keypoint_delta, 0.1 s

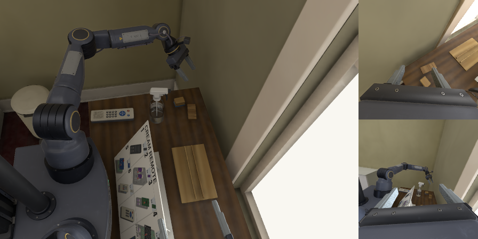R 64 582 144, -26 10 96, 93 -22 28, 110. L 111 881 846, 60 74 -29, -43 0 -90, 71. Base. Camera 1069, 6 83 56, 100 -7 0

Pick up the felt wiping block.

R500500500500500500499500500 L501502504472502487498502472 B500500500
